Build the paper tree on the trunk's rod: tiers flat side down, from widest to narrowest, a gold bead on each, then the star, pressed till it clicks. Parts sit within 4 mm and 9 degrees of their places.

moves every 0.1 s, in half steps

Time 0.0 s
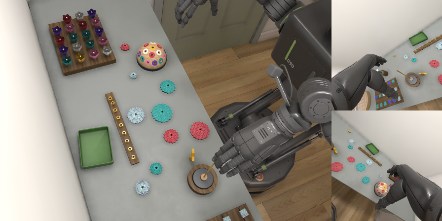C562 R544672424500600500410500456096t515488623i521606624m504606625r487607622l472604602e562657507 L561668314500600500590500544096t515512623i521394624m504394625r487393622l472396602e641657285

R502498500 L502498500
B499501506
B496504521
B493508539
B491510549
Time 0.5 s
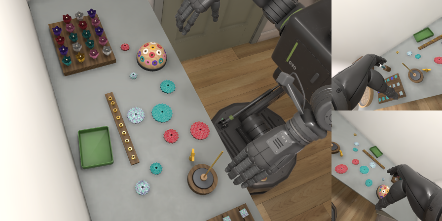C562 R545673415501600500414500449096t515488623i521606624m504606625r487607622l472604602e559657501 L571668306501600500586500551096t515512623i521394624m504394625r487393622l472396602e650657283

B491509544
B494506529
hold
hold
hold
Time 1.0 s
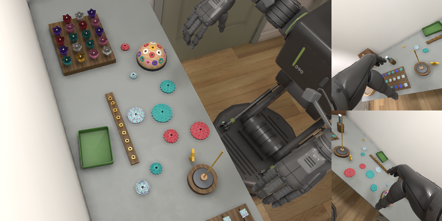C562 R548673406500600500417500443096t515488623i521606624m504606625r487607622l472604602e555657490 L582669299500600500583500557096t515512623i521394624m504394625r487393622l472396602e665657282

hold
hold
hold
hold
hold
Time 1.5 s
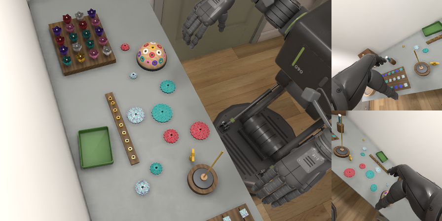C562 R549672406500600500418500443096t515488623i521606624m504606625r487607622l472604602e555657490 L582668299500600500582500557096t515512623i521394624m504394625r487393622l472396602e665657282

hold
Rm500499500
Ri498500500m500488501r500494501l500499500
Ri496500500m500457488r500467498l502482507
Ri495500500m502442464r502438474l505451500
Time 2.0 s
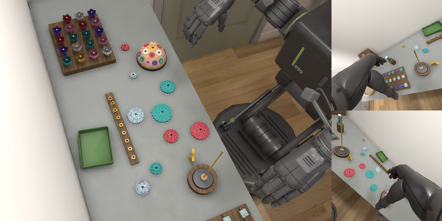C562 R549672406500600500418500443095t515488623i519606624m504590625r487597623l472600604e555657490 L582669299500600500582500557096t515512623i521394624m504394625r487393622l472396602e665657282

Rm502455454r502444453l507437475
Ri498500500m502479464r503468451l505454453
Rr502492471l503482460
Rm500498493r500499490l500499479
Rm500499496l501500496
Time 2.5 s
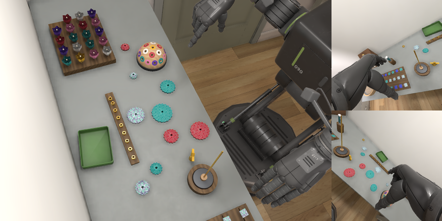C562 R549672406500600500418500443072t515488623i516605624m506544577r490540570l478538562e555657490 L582669299500600500582500557096t515512623i521394624m504394625r487393622l472396602e665657282

R499504497t500505501i499495501r500501496l501501496 L506498496
R493520491496502499500t500510501i499489501 L513502483502504501500
R483542481492504497500t500512501i500489501r500500497l500501498 L521506465503510503500
R475566470486508493500t500511499i500488496 L533512444507516505500
R468586460482510491500t500511494i500489490 L541516430509522505500
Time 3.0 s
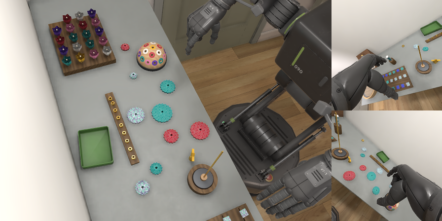C562 R545682401504600494416500446049t515502624i515589623m506543575r490540566l479539560e554661491 L586670292499600503586500550096t515512623i521394624m504394625r487393622l472396602e671660280

R463594456477512487500i500493493 L543518424509524505500
R460598458473514486500t500505494i500497495 L539514433507522505500
R459598460471514485500t500503495e499544515 L531510450505514504500
R459598460471514487500t500504499i500496499m500500499r500500499l500500499 L519504471
R459598460473514488500t499501498i500500499l501500500 L509502488500502500500
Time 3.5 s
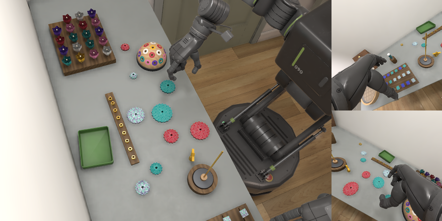C562 R536703391512596474411499455038t515510616i515583616m506543575r490540566l479539559e553672493 L593674279496600508592500539096t515512623i521394624m504394625r487393622l472396602e682668277

R460600458476512489500
R460598458483510494500t500499498l500500501 L502498501
R461596460489506496500
R462594465
R467584475e483522470
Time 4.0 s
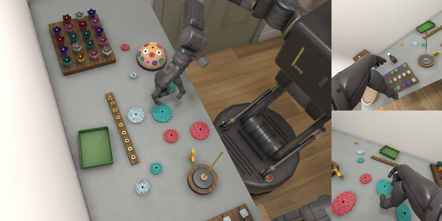C562 R526727380516591461408500461038t515510615i515584616m506543574r490540566l478539560e549681488 L593674279497600508592500539096t515512623i521394624m504394625r487393622l472396602e683668277

R476562485 L501498503
R485538494
R494516498
R498502499
R500498500
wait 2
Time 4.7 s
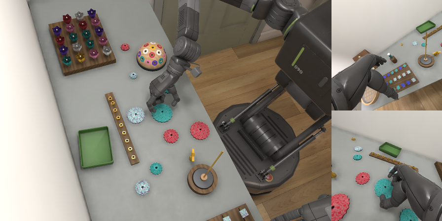C562 R523737378516591461408499461038t515510615i515584616m506543574r490540566l478539560e547683485 L593674279497600508592500539096t515512623i521394624m504394625r487393622l472396602e682668277

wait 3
R503496503 L503496503
hold
hold
R502496501 L504496501
hold
hold
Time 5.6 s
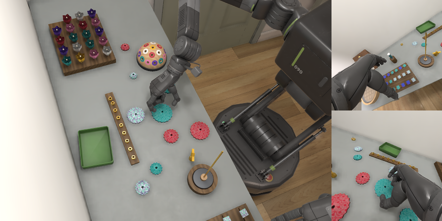C562 R523737378516591461408499461038t515510615i515584616m506543574r490540566l478539560e547683485 L593673279497600508592500539096t515512623i521394624m504394625r487393622l472396602e683668277

R496512499t500498503i500502504
R492524499
R492534499i500502503
R498528499t500499502
R502520501
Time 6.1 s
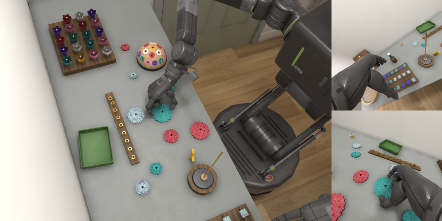C562 R522743378516591461408500461042t515508618i515586619m506543574r490540566l478539560e547685484 L593673279497600508592500539096t515512623i521394624m504394625r487393622l472396602e683668277

hold
hold
Rt500502497i500497496
R500498500501500498500t500503499i500498500l501500499
Ri500498500m500500498r500500499l501500498
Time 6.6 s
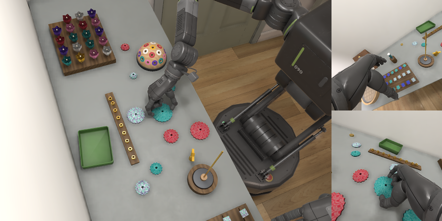C562 R522743378516591461408500461040t516509617i515584617m506543574r490540566l479539560e547685484 L593673279497600508592500539096t515512623i521394624m504394625r487393622l472396602e683668277

Rt499502499i500498500r500501498
Rm500500497l500500498
Rr500501498l500501498
Rt500501500
R502488501
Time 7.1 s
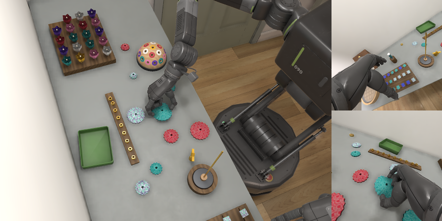C562 R521743378517591461408500461037t515511616i515583617m506543571r490541563l479540557e547685484 L593673279497600508592500539096t515512623i521394624m504394625r487393622l472396602e683668277

R502470501r500500499
R506444496
R509422486
R519408471m500500499 L502498501
R529406455e485458458
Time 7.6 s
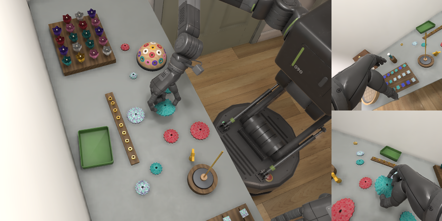C562 R524728374516591461408500461037t515511617i515583617m506543570r490541562l479540556e546681483 L593673279497600508592500539096t515512623i521394624m504394625r487393622l472396602e683668277

R536408443
R541408436
R541412436
R541410434499500502500
R539412435
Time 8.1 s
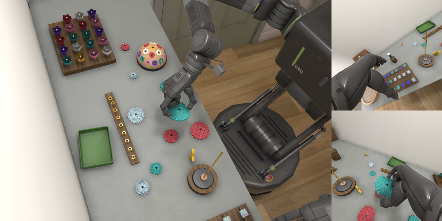C562 R532708360516591461408500462037t515511617i515583617m506543570r490541562l479540556e542671468 L593673279497600508592500539096t515512623i521394624m504394625r487393622l472396602e683668277

R541412436
R541410436e502444426
R541410436e508442426 Le500498500
R538412437e513446424
R541412436e517450425
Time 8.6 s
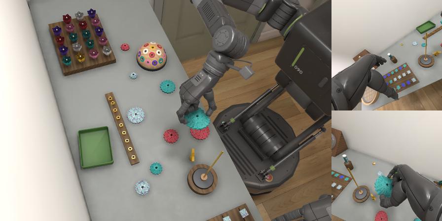C562 R542685343516591461408500461037t515511617i515583617m506543570r490541562l479540556e543658450 L593673279496600508592500539096t515512623i521394624m504394625r487393622l472396602e683668277

R542424432e521454418
R543436424e527456414
R543458418
R541480417
R536496426497500501500
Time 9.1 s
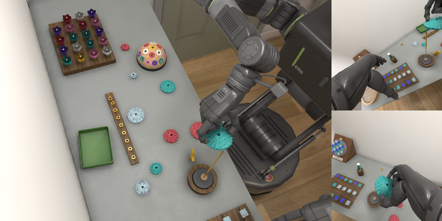C562 R552674325516591462408500461037t515511617i515583617m506543570r490541562l479540556e549648429 L593674279497600508592500539096t515512623i521394624m504394625r487393622l472396602e683668277

R524504445
R516506468
R507502488
R503500499
hold
hold
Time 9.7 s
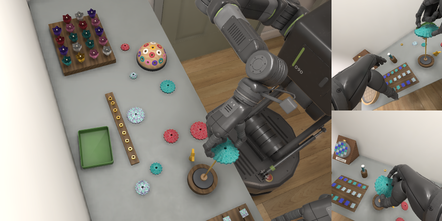C562 R555676317516591461408499461037t515511617i515583617m506543570r490541562l479540556e552648421 L593673279497600508592500539096t515512623i521394624m504394625r487393622l472396602e683668277

hold
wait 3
R500498506
hold
hold
hold
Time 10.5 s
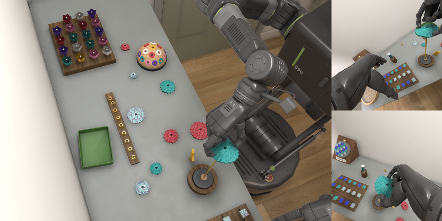C562 R555676317516591461408499461037t515511617i515583617m506543570r490541562l479540556e552648422 L593673279497600508592500539096t515512623i521394624m504394625r487393622l472396602e683668277

R499504504
R498514506
R498524506
R500534504
R501554503
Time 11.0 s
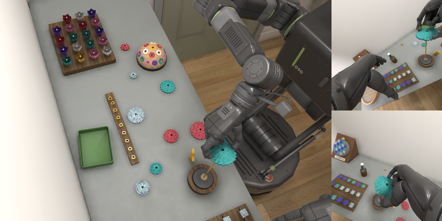C562 R555680317515591461408499461037t515511617i515583617m506543570r490541562l479540556e551650422 L593673279497600508592500539096t515512623i521394624m504394625r487393622l472396602e683668277

R501574503
R501596503
R501606503
R500614504
R500616504
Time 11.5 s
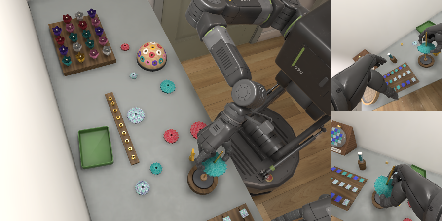C562 R555706317515591461408499461037t515511617i515583617m506543570r490541562l479540556e547661422 L593673279497600508592500539096t515512623i521394624m504394625r487393622l472396602e683668277

R500616504
R501614503
R501602503
R501588503e498544489
R501562503
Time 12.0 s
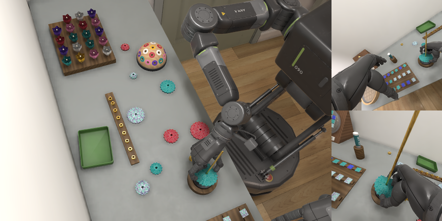C562 R555732317516591461408499461037t515511617i515583617m506543570r490541562l479540556e545675420 L593673279497600508592500539096t515512623i521394624m504394625r487393622l472396602e683668277

R501538503
R501516503
hold
hold
hold
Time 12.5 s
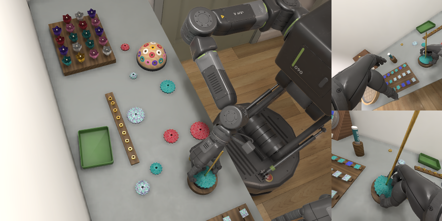C562 R555735317515591461408499461037t515511617i515583617m506543570r490541562l479540556e545677420 L593673279497600508592500539096t515512623i521394624m504394625r487393622l472396602e683668277

R499494502
R499490502t500499502i500501502m500500501r500500501l500500501
R499484502t501496505i500504505m500500503r500500502l500500502
R500480504t500494506i500505506m500500504
R501476503t502496504i500505504r500500502l500500502
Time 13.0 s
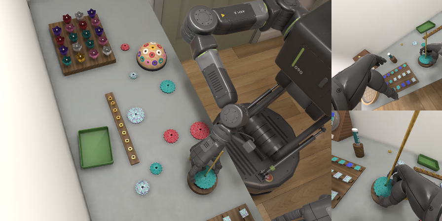C562 R555733317515591461408499461044t515506622i515588623m506543573r490541564l478540558e545676420 L593673279497600508592500539096t515512623i521394624m504394625r487393622l472396602e683668277

R501476503t500498502i500502502r500500502
R499478502i500501501l500499501
R499482502t499498501r500499501
hold
hold
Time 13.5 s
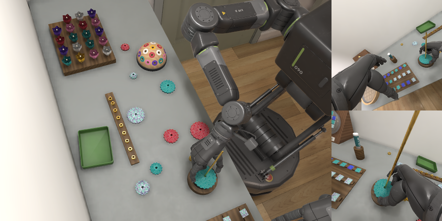C562 R555729317515591461408499461047t515504624i515590624m506543574r490540566l478539559e545674420 L593673279497600508592500539096t515512623i521394624m504394625r487393622l472396602e683668277

R501498503
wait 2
R494490521t500504496i500494492
R485482541t500509488i501489483
R465474566500500500500t500512483i501489484
R450472578504498501500t501510487i502491491
R423480570511494506500t501510493i501490498
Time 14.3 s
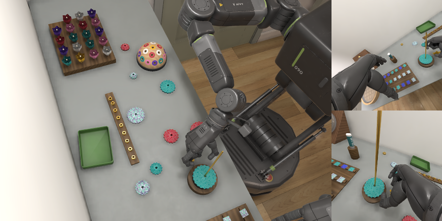C562 R549725328515591461408499461029t516516609i516576608m506543574r490540566l478539559e542672432 L593673279497600508592500539096t515512623i521394624m504394625r487393622l472396602e683668277

R404494548518488509500t501510498i501489500
R386508526525484513500t501511499i500495500
R383516512528482517500t501506500i501498500
R380520507526482516500t500499499i501496498r500500499
R383522506523484513500t499493500i500497500r500501500
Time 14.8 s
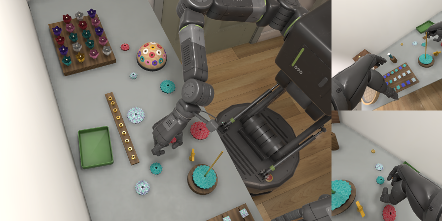C562 R525727335510597479413498451013t517528607i517568608m506543574r490540566l478539559e541670436 L593673279497600508592500539096t515512623i521394624m504394625r487393622l472396602e683668277

R391534507514492509500t500499500
R404544505t501503500r500500501
R430548504t501504500
R456538505t500501499i500498499
R480522501t500506498i501492497m500500498r500500498l501500498
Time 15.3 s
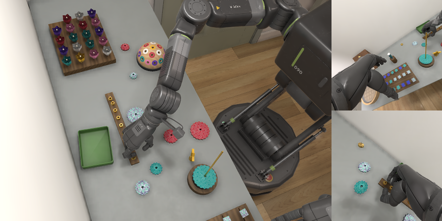C562 R502737336506599488416499446012t517527606i517565608m506543574r490540566l478539559e541678431 L593673279497600508592500539096t515512623i521394624m504394625r487393622l472396602e683668277

R493508502t500502500i500500499m500500501r500500499l501500500
Rt500502500i500499500m500501500
Rt500499501i499504501m500501502r500500501
hold
Rm500500501
hold
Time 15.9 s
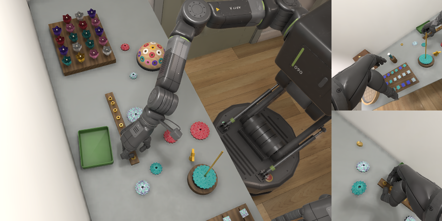C562 R501739336506599487416498446010t517529606i518565607m506544574r490540566l479539559e541678431 L593673279497600508592500539096t515512623i521394624m504394625r487393622l472396602e683668277

R497500501
R491506497
R486516493
R488524491500498500500
R493528495
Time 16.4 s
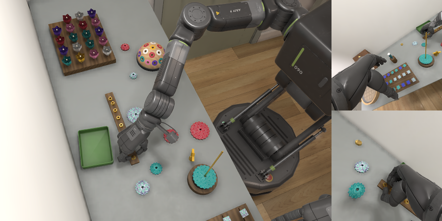C562 R498743334506599488416498446010t517529606i518565607m506544575r490540566l479539559e542681428 L593673279497600508592500539096t515512623i521394624m504394625r487393622l472396602e683668277

R498526499
R499518504
R501508503
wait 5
R502500501
Rt500499500
hold
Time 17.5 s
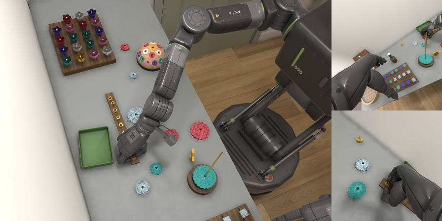C562 R498746334506599487416498446010t517529606i518565607m506544575r490540566l479539559e542683427 L593673279497600508592500539096t515512623i521394624m504394625r487393622l472396602e683668277

Rt500499501
hold
Rt500502501i500498500
Rt500504501i500496501
Ri500496500
R499500502t501504500i501495500
Ri501495500
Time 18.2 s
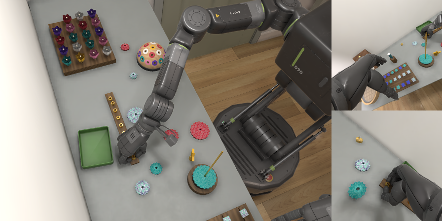C562 R498746334506599487416498446005t517532606i518561608m506544574r490540566l479539559e542683427 L593673279497600508592500539096t515512623i521394624m504394625r487393622l472396602e683668277

Ri500495500
Rt500499500i500499499m500500499r500500499
Rt500500499i500499498m500500497r500500497l500501498
Rl500500497
Rt500502499i500497499m500500497r500500497
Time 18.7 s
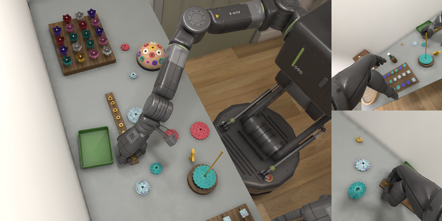C562 R498746334506599487416498446004t518532606i518560607m506544572r490540564l479540558e542683427 L593673279497600508592500539096t515512623i521394624m504394625r487393622l472396602e683668277

R501494503t500502500m500500497r500501498l500500498
R501478503e501484498
R504458501
R511430500
R525410496500502500500
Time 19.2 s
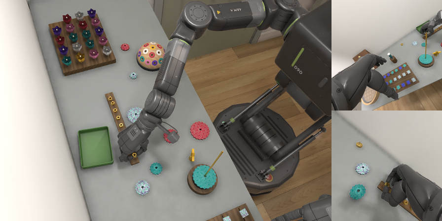C562 R499737333506599487416498446004t518533606i518559608m506544569r490541562l479540556e542679427 L593673279497600508592500539096t515512623i521394624m504394625r487393622l472396602e683668277

R542400490500504500500m500500499r499500499l500501499
R559402485500506500500
R568406482500508500500
R570406483500510500500
R571406481500510500500
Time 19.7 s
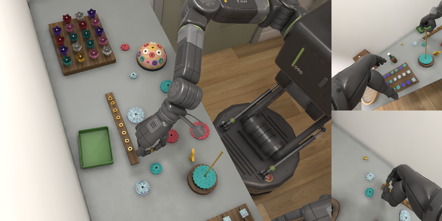C562 R512716330505599487413498451004t518533606i518559608m506544568r490541561l478540555e544665427 L593673279497600508592500539096t515512623i521394624m504394625r487393622l472396602e683668277

R571406481500510500500
R571406481501510498500
R572406484501510498500
R570406483500510500500
R572408484500508500500
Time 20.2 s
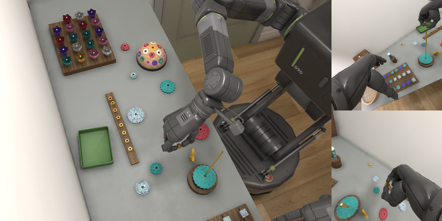C562 R530692324504599486409498459004t518533606i518559608m506544568r490541561l478540555e550652422 L593673279497600508592500539096t515512623i521394624m504394625r487393622l472396602e683668277

R573410480500506500500
R578416480
R582438479500502500500e544454467
R587462479e540466468
R572486484
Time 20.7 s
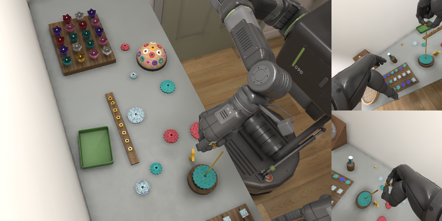C562 R548677319503599486408498461004t518533606i518559608m506544568r490541561l478540555e560641414 L593673279497600508592500539096t515512623i521394624m504394625r487393622l472396602e683668277

R551500489
R525504496
R511502500
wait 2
R501498503
hold
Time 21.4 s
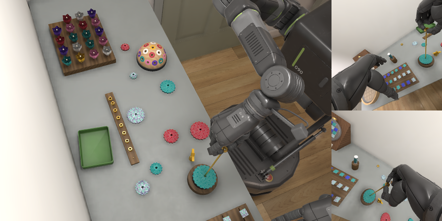C562 R555678317503599487408498461004t518533606i518559608m506544568r490541561l478540555e562640412 L593673279497600508592500539096t515512623i521394624m504394625r487393622l472396602e683668277

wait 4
R500496504
hold
hold
R500498504
hold
hold
R499506504
R499516504
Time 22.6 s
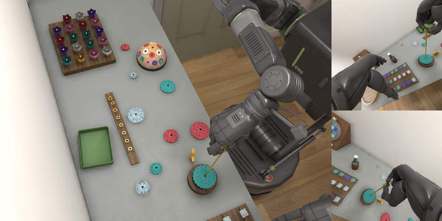C562 R555679317503599487408498461004t518533606i518559608m506544568r490541561l478540555e562640412 L593673279497600508592500539096t515512623i521394624m504394625r487393622l472396602e683668277

R499526504498500499500
R499532502492500497500
R499542504481500493500
R498556506473500488500
R500572506469500486500
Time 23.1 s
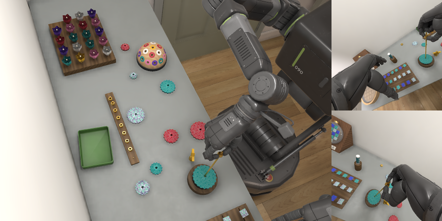C562 R555688317507597477408498462004t518533606i518559608m506544568r490541561l478540555e556645416 L593673279497600508592500539096t515512623i521394624m504394625r487393622l472396602e683668277

R500584504473500488500
R500600504
R501614503492498497500
R501622503
R501620503
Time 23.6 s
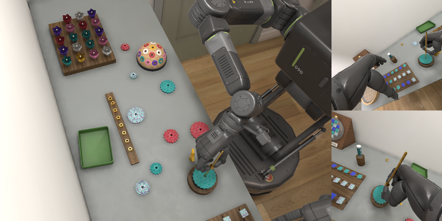C562 R555715317513593464408498461004t518533606i518559608m506544568r490541561l478540555e548659419 L593673279497600508592500539096t515512623i521394624m504394625r487393622l472396602e683668277

R500610504e491554484
R500594504e495546483
R500566504
R501542503
hold
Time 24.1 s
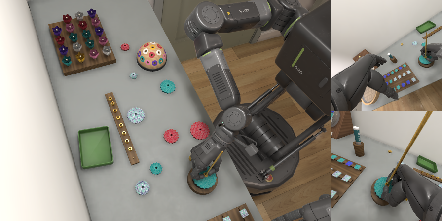C562 R555734317513593465408498461003t518533606i518559608m506544568r490541561l478540555e547669417 L593673279497600508592500539096t515512623i521394624m504394625r487393622l472396602e683668277

R501506503
hold
hold
R499496504i500498499
R498492506t500500501i500499500
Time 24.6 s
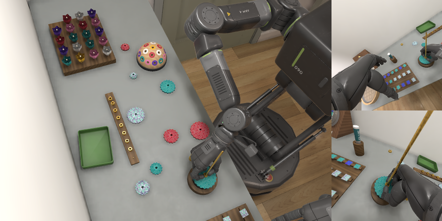C562 R555734317513593465408498461004t518533606i518559608m506544568r490541561l478540555e547670416 L593673279497600508592500539096t515512623i521394624m504394625r487393622l472396602e683668277

R492486521t500499500i500501500
R486482539t500498500i500502500
R477476568t500497501i500503500
R473470590t499494500i499507499m500500502r500500502l500500502
R482472608499500497500t499489499i499512499m500500504l501499503
